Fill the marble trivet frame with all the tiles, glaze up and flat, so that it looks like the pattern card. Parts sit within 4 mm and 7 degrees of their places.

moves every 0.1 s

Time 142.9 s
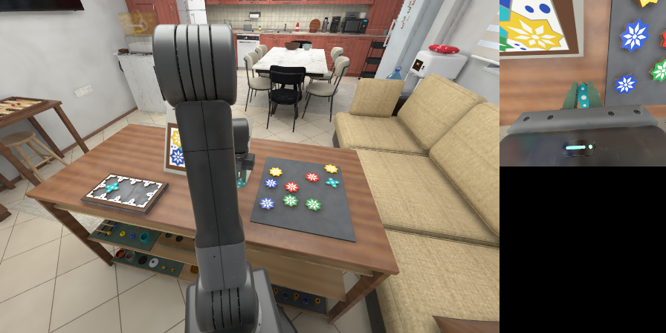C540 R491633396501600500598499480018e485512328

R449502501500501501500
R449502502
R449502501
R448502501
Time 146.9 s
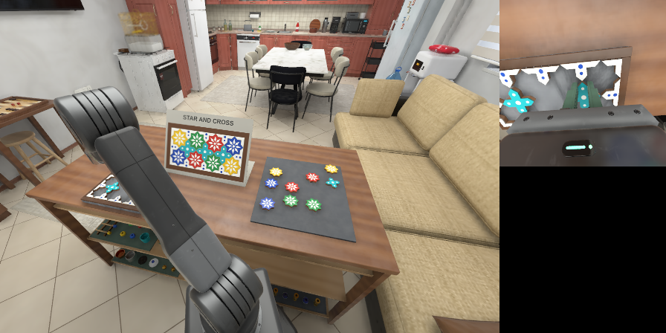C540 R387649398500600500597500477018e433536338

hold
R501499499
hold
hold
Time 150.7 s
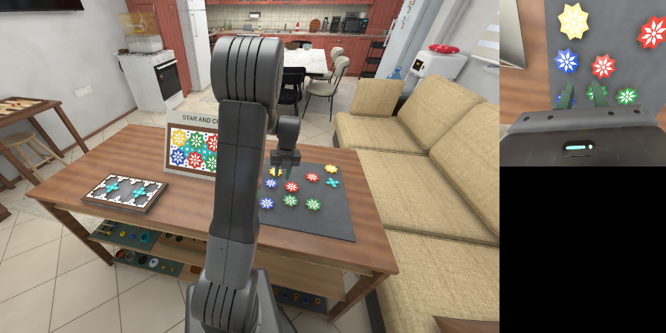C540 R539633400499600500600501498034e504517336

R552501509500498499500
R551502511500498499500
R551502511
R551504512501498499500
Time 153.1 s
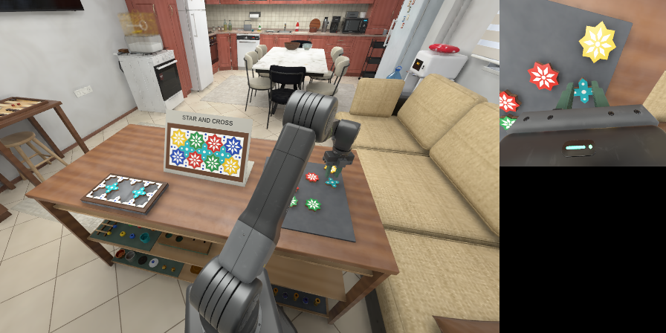C540 R597645415500600500600500507034e537544358

R500509498
R500510498
R500509499
R500506499
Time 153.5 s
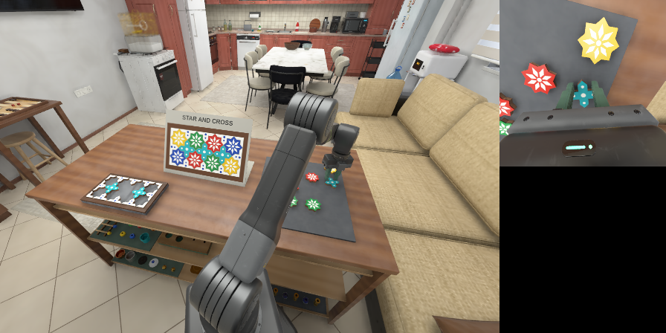C540 R597650415500600500600500507034e538546359

R499504499
hold
hold
R499499499500500500475
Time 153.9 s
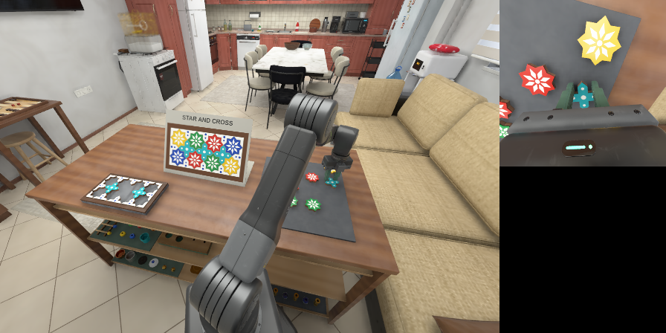C540 R597651415500600500600500507034e538546359

hold
hold
hold
hold
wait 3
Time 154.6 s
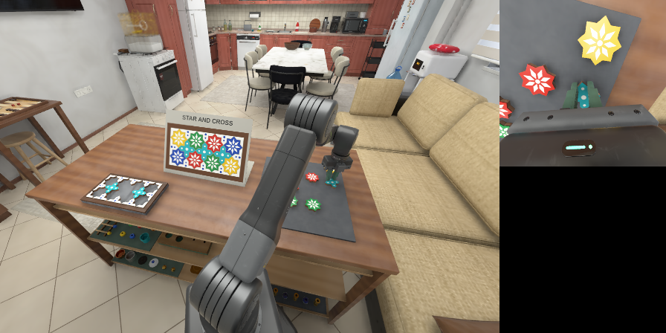C540 R597651415500600500600500507018e538546359

R500490499
R498480498
R491472496
R483470494500501500500
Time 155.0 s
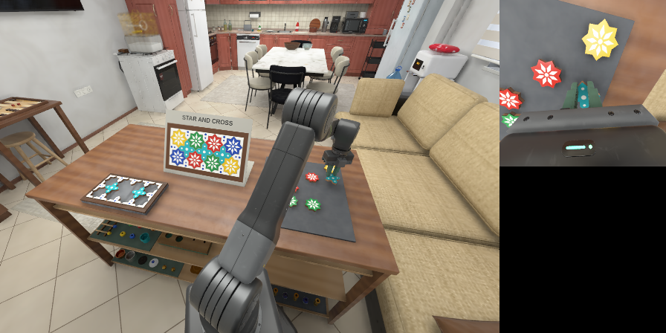C540 R594642414500600500600500507018e536542357

R473473491500502500500
R465479489
R457486487500501500500
R452492486500502500500
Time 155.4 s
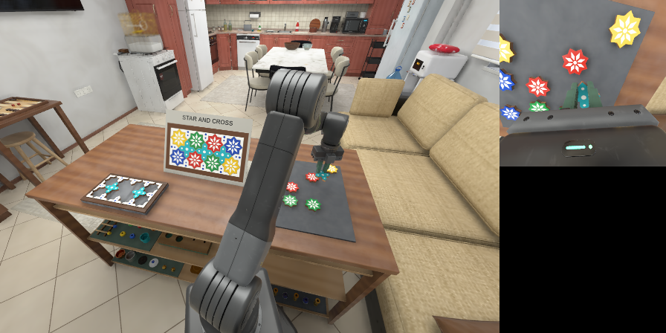C540 R578635409500600500600500504018e526531350

R450494487500502500500
R450494488500502500500
R449494488500502501500
R449494489
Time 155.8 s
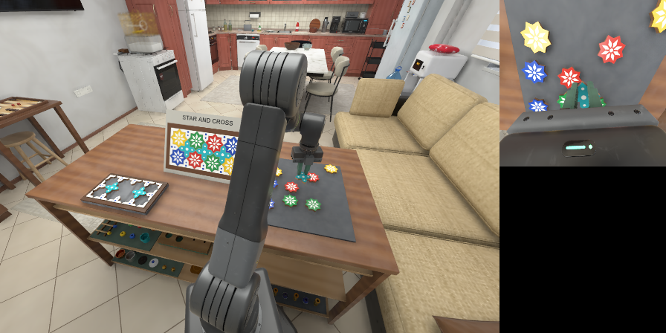C540 R556632404500600501600500501018e513522343

R449495490500501500500
R449496491500502500500
R449496491500502501500
R449496492500502501500
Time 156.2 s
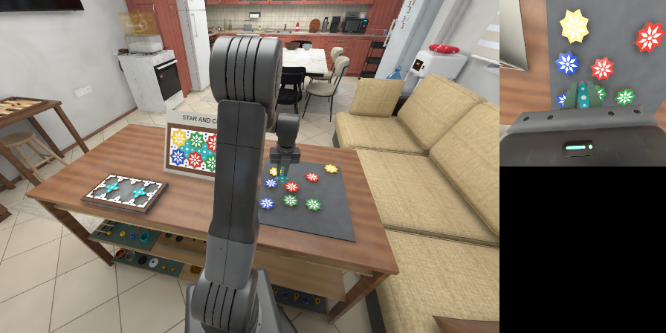C540 R533631401500600501600500498018e502516336

R449496493
R449496494500502500500
R448497495
R448498495500502501500
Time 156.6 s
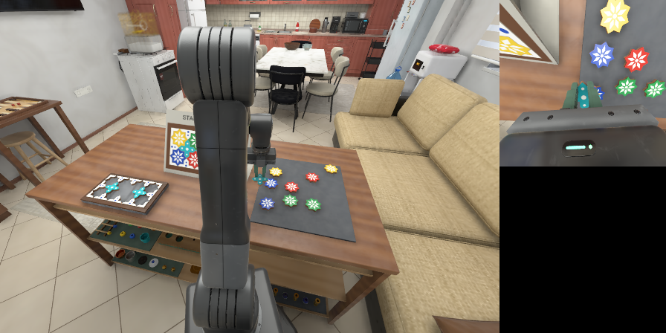C540 R511630399501600501600499496018e493513330

R449498495
R449498496500501501500
R449498497500502501500
R448499498
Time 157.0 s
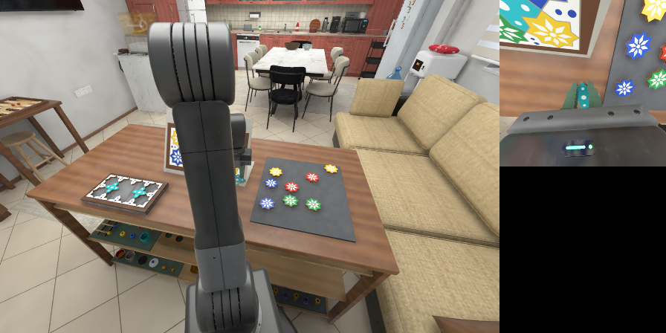C540 R488629397500600501600500493018e485511326

R448499498500502500500
R449500499
R449500499500502501500
R449501500
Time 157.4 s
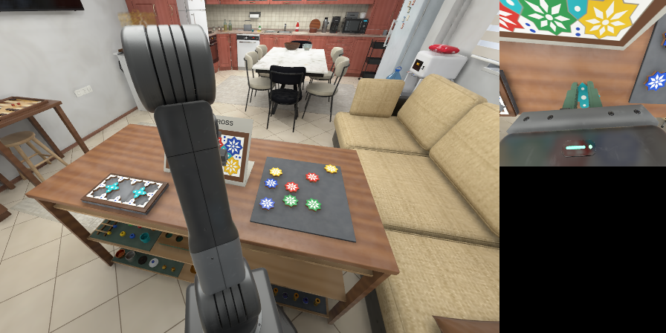C540 R465630397501600501599499490018e477512326

R449501501500502501500
R449501501
R449501501500501501500
R449502501500502501500
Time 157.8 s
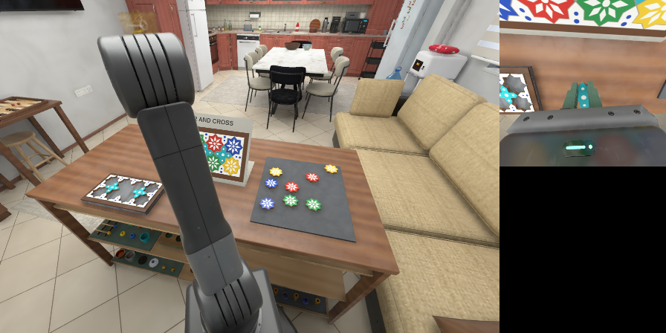C540 R442630397500600501599500488018e468515328

R449502502500502500500
R449502502500502500500
R449503502
R450503502500501501500
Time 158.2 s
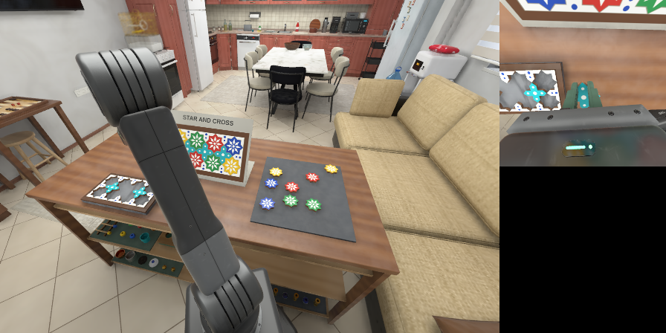C540 R420632399501600500599499485018e457519331

R450503503500502501500
R450504503500502501500
R450506502500502501500
R450508502
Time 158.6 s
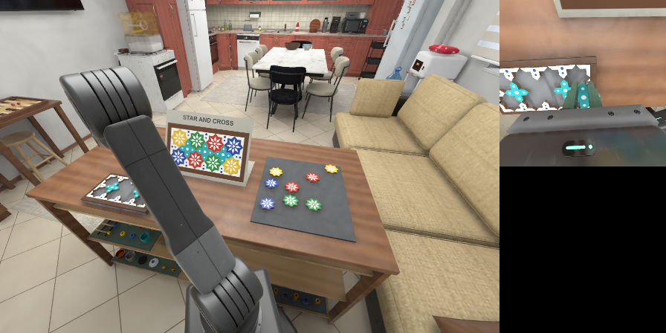C540 R397634400501600500598500482018e444527335

R450512503500501501500
R451514503500502500500
R457515502501502500500
R465515502501501501500
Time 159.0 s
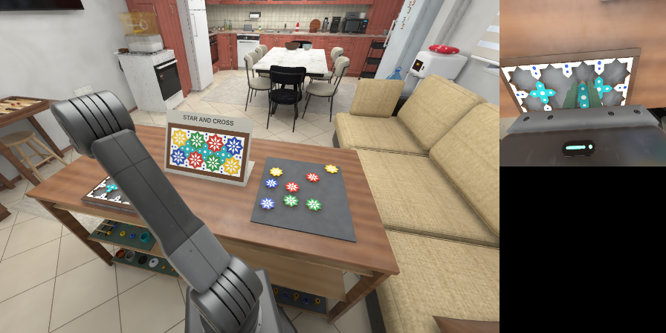C540 R377641401501600501598499479018e431538338

R476512502500501501500
R485508501500501501500
R493503500
hold
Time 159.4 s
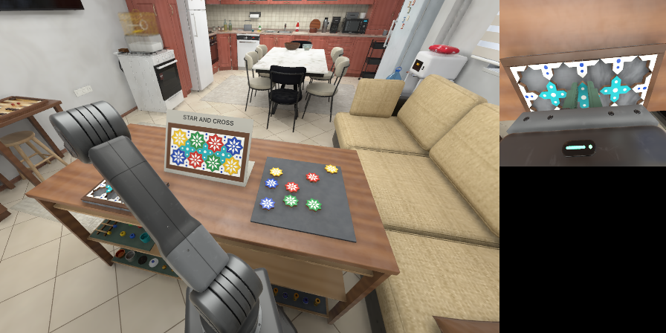C540 R370644402500600501598500478018e425544340

R501499499
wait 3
R502499500
R503499500
hold
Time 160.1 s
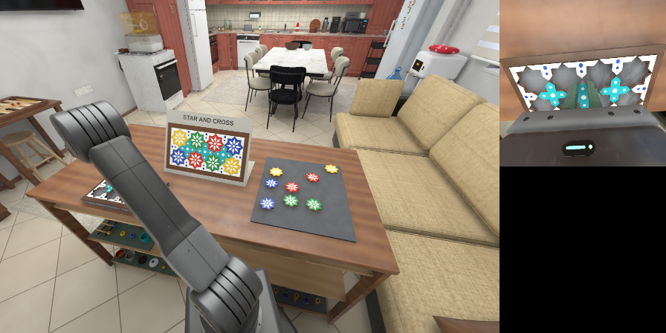C540 R371645402500600500598500479018e425544340

hold
R501499499
hold
R501501499
R501504500500501500500
R501506500
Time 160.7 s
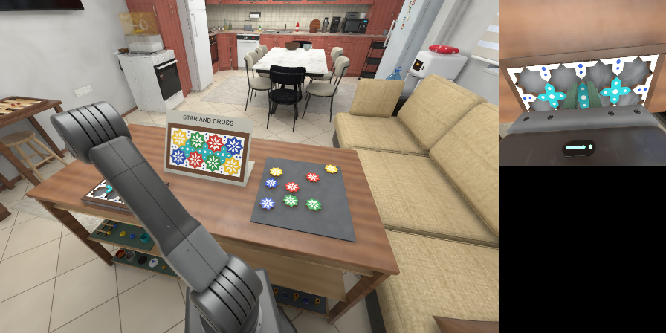C540 R371646402500600500597500478018e425544340

R500507499
R500506499
R501504500
hold
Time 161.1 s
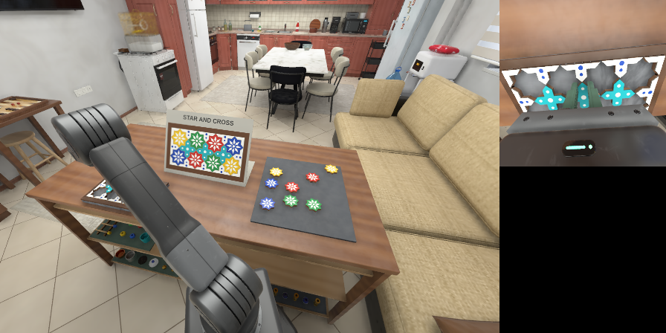C540 R371649402500600500597500478018e424545341

R501500499
hold
hold
R501500499500500500510
R501500499500500500508
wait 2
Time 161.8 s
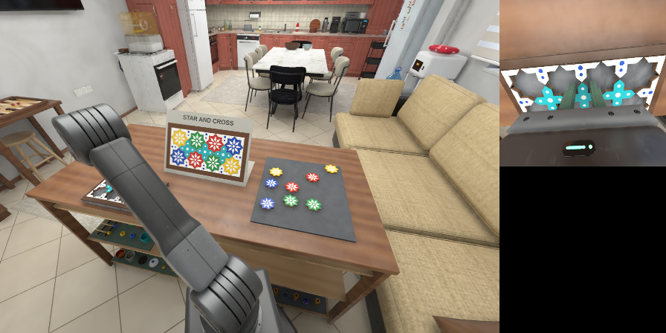C540 R371649402500600500597500478028e424545341

hold
hold
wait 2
R501490500
R502481499500500500540
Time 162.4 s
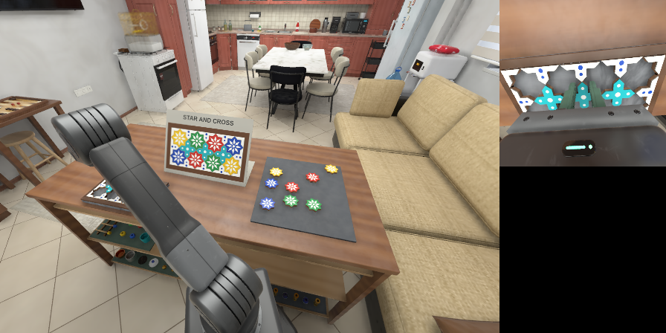C540 R371648402500600500597500478026e425545340

R509476498500500500540
R519476497500500500540
R530480496500500500540
R538487494500500500524
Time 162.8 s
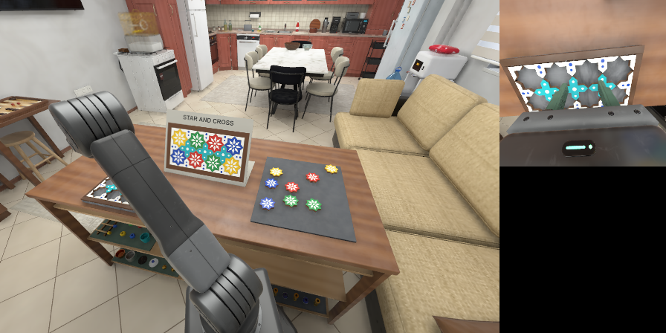C540 R378638401500600500597500478066e431537338

R545493493500501500500
R550497492
R552499491
R553499492
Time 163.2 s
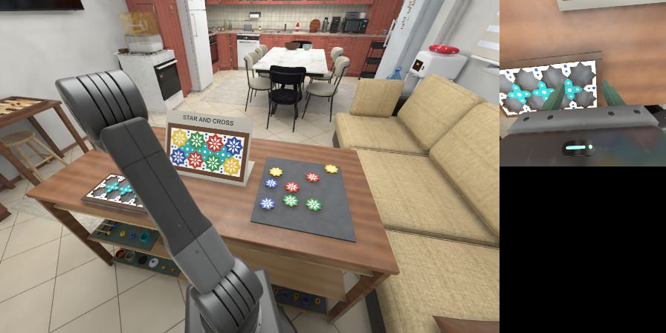C540 R399637398500600500597500477071e443527334

R553499492
R552499492500501500500
R552499492
R553499492
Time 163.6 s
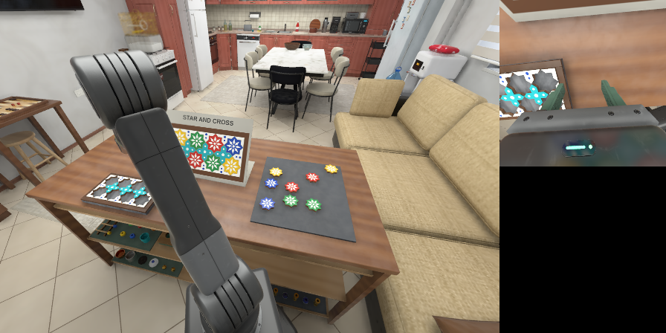C540 R422637395499600500597501476071e456519331

R553499491
R552499491
R552499492500501499500
R552499492
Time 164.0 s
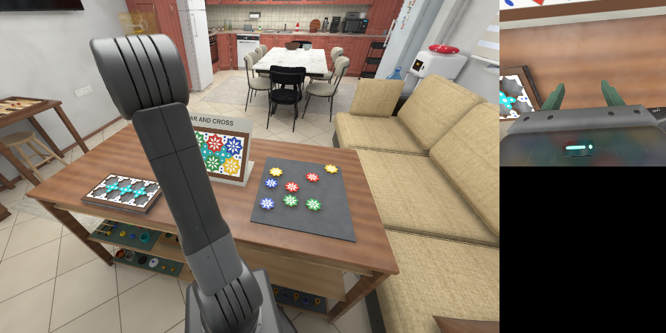C540 R445637391500600500597500475071e467515327

R552499492
R552499492500501500500
R552500492
R552500492
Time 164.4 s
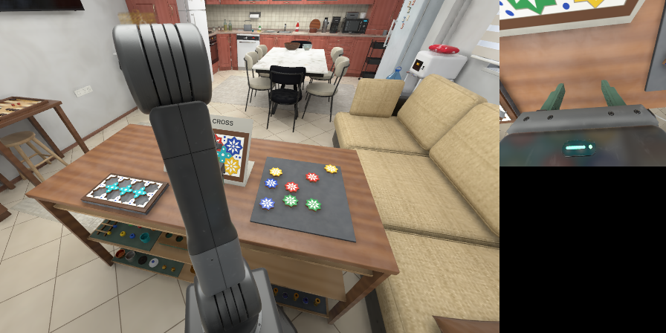C540 R468637388499600500597501474071e477511324

R552499492
R552500492
R552502492500501499500
R552504493
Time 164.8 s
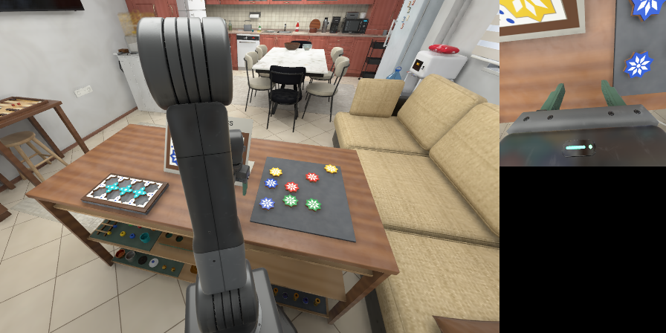C540 R491637384499600500596501474071e485510322

R552507493
R550510493
R544511494
R537511495500501499500
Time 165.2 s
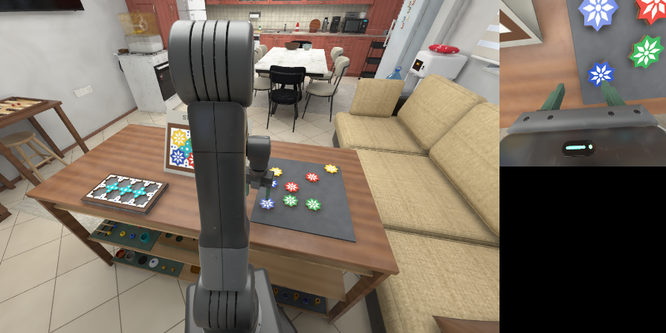C540 R512641381499600500596501473071e493511325

R527510496
R517508498
R508504499
hold
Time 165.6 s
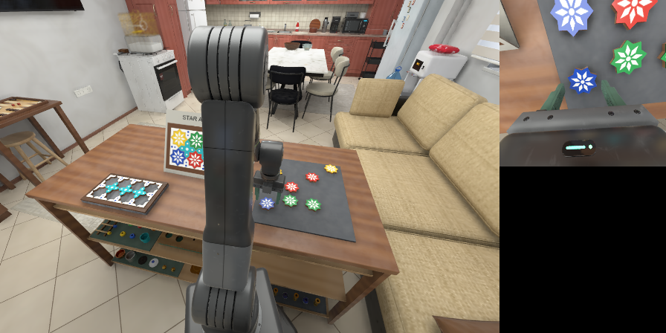C540 R521645380499600500596501473071e497513329

R500499499
hold
hold
R500500500
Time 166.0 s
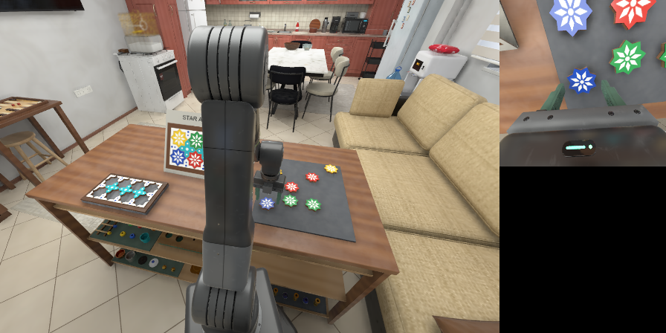C540 R521645380500600500596500473071e497512329

R499500500
R499500500
R499500500
hold
hold
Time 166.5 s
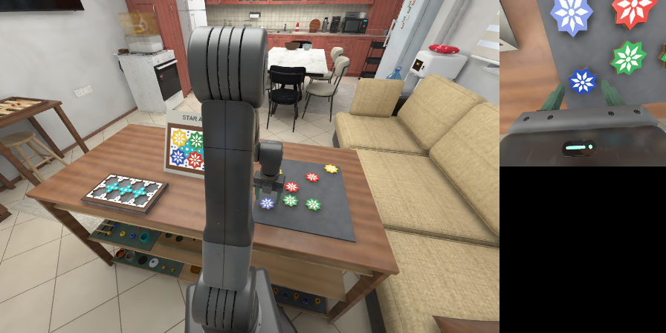C540 R521645380500600500596500473071e497513329

R500504500
R500508500
R499510500
R499509499
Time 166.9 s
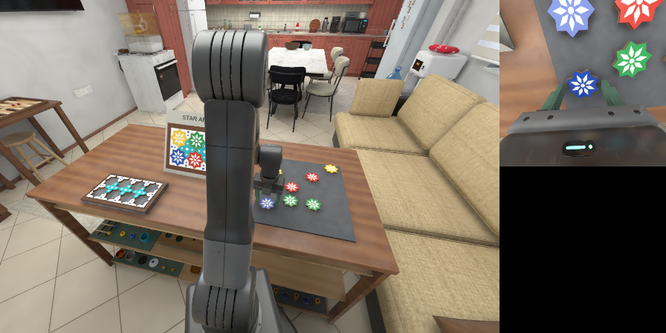C540 R521649380500600500596500473071e497514332

R500506499
R500503499
hold
hold
R500500500500500500477
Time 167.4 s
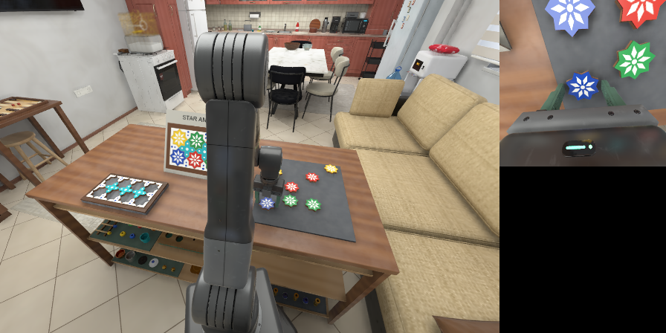C540 R521650380500600500596500473071e497515334

hold
hold
R499499499
hold
hold
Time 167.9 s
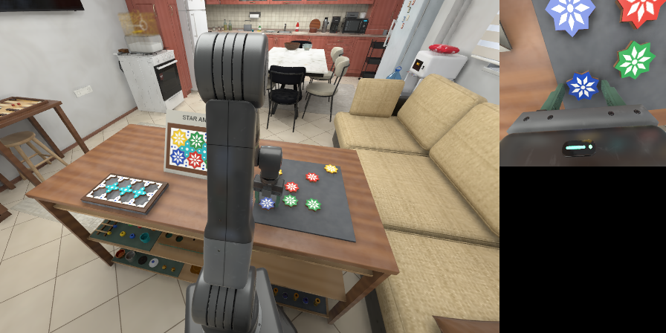C540 R521650380500600500596500473063e497515334

hold
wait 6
R500499498
hold
hold
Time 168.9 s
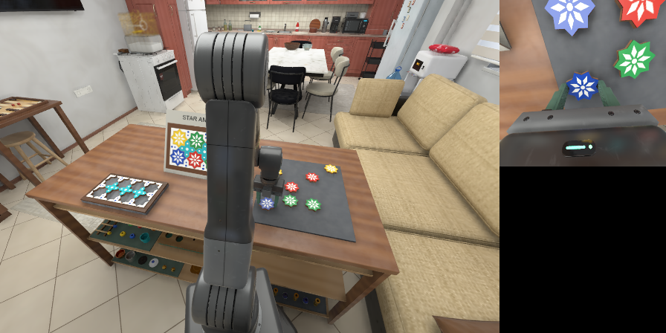C540 R521650380500600500596500473059e497515334

hold
R499491500
R498482500
R491476500500499500500
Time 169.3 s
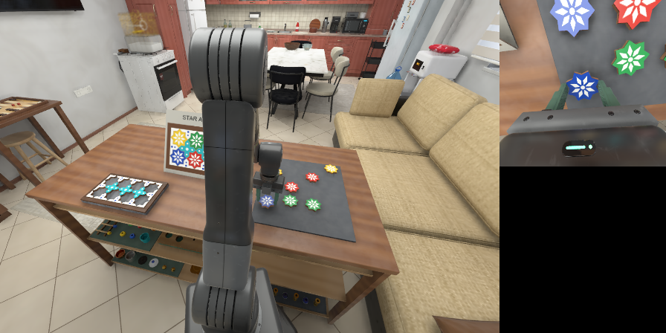C540 R520645380500600500596500473059e496513330

R482475501500498500500
R470479502500497500500
R461486502500497500500
R454493503500496500500
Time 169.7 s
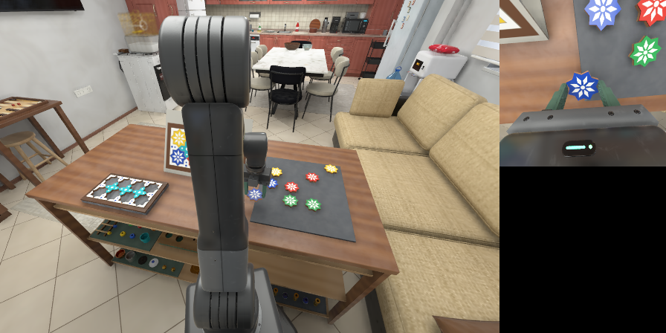C540 R506637381501600500597500477059e491510322

R449498503500496501500
R446500504500496501500
R446500504500496501500
R447500504500497501500
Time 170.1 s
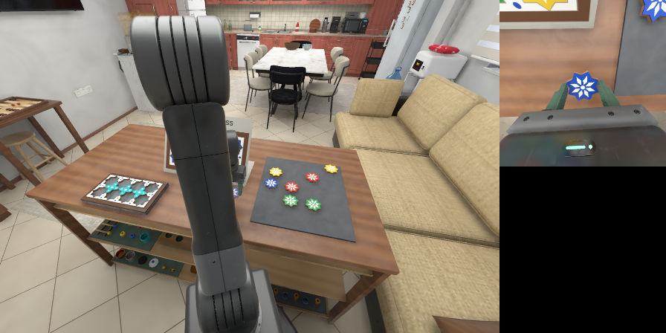C540 R482637383500600500599500483059e483510321

R447500504500497501500
R446500504500496501500
R446500504500496501500
R447500503500496501500
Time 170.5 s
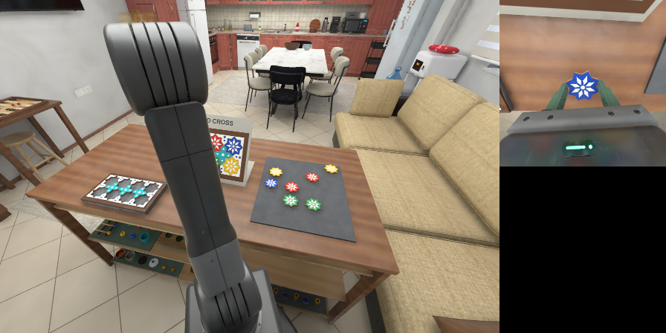C540 R459637385500600500599500488059e475511322

R447500504500497501500
R446500504500497501500
R446500504500496501500
R447500504500496501500
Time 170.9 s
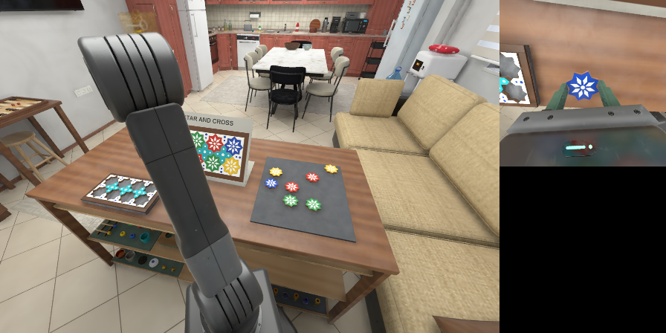C540 R435637387500600500600500494059e464514325

R447500504500496501500
R447500504500496501500
R447499504500497500500
R447499504500497500500
